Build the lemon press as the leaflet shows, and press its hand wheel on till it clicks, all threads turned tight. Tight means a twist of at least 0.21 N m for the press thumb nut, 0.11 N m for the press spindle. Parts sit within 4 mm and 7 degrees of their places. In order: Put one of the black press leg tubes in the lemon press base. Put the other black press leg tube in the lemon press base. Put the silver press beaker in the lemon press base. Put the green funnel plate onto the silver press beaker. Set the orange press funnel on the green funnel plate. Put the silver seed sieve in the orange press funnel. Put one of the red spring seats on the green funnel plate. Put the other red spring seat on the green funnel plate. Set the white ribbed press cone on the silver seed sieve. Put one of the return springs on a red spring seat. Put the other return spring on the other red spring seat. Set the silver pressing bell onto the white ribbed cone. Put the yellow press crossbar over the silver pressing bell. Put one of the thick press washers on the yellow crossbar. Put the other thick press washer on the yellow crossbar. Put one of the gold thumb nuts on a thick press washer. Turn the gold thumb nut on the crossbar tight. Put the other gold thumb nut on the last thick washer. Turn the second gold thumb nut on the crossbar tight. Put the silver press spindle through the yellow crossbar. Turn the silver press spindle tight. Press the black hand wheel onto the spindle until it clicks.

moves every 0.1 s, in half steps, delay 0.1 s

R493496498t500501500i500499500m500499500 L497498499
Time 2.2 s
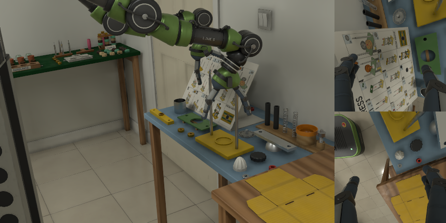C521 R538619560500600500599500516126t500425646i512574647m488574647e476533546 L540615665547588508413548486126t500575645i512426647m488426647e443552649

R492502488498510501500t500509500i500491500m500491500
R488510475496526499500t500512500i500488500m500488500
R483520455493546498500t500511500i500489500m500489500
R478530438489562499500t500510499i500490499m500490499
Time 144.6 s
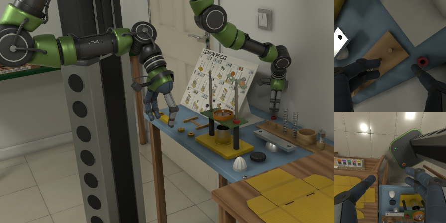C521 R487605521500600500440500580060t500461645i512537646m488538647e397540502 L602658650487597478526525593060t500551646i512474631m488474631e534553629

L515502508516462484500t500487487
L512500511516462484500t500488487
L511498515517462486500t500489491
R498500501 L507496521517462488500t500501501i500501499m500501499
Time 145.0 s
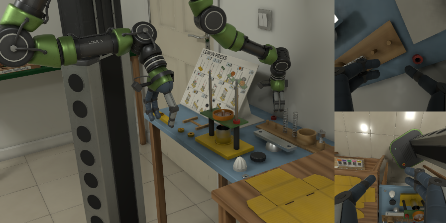C521 R487605521500600500440500580060t500461645i512537646m488538647e397540502 L605658652500599485507515599044t500535634i512474631m488474631e533553628

L507494527515460489500t500500502i500503499m500503499
L503488535514460491500t500499498i500499500m500499500
L501480542513460494500t500498496i500499500m500499500
L497470549511460496500t500498497m500499501
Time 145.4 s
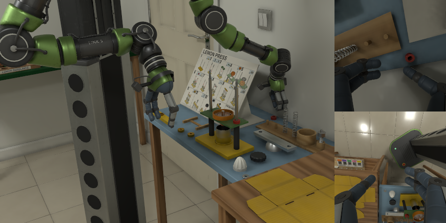C521 R487605521500600500440500580060t500461645i512537646m488538647e397540502 L607658656508600495486506599040t500532633i512475630m488475630e534553627

L495462556511460496500t500497499
L493460555508464498500t500497499i500501500m500501500
L493462551506470498500t500495498i500503499m500503499
L492472534504480499500t500498500i500500501m500499500
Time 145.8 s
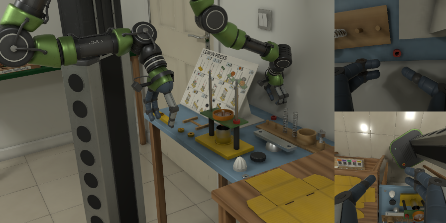C521 R487605521500600500440500580060t500461645i512537646m488538647e397541502 L606653664511599503465501594038t500529630i512474630m488474631e534553629

Lm500499500
Li500499501
hold
hold
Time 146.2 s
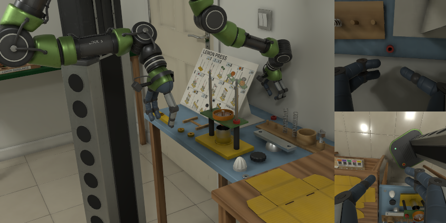C521 R487605521500600500440500580060t500461645i512537646m488538647e397541502 L606649668511599505457500590036t500527629i512474631m488474630e534553630

hold
R498510501e500510500 L500508500e503508501
R498526501e500526500 L500524500e503524501
R498546501e500542500 L498544501e504540501
R498560501e501552502 L498560501e509548501
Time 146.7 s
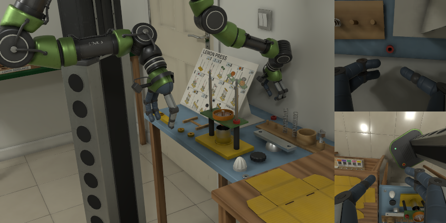C521 R487606521500600500440500580060t500461645i512537646m488538647e397542502 L606651669511599506457500590036t500527629i512474631m488474630e534554630

R497562499e500554500 L498562501e507552502
R497560499e500556500 L498560501e505552503
R497556499e500554500 L500556500e503554501
R498548501e500554500 L497548499e496556499
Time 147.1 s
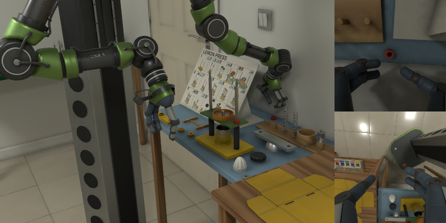C521 R487616521500600500440500580060t500461645i512537646m488538647e397550502 L606660669511599506457500590036t500527629i512474631m488474630e535562630

R498532501e500546500 L497532499e491552497
hold
hold
hold
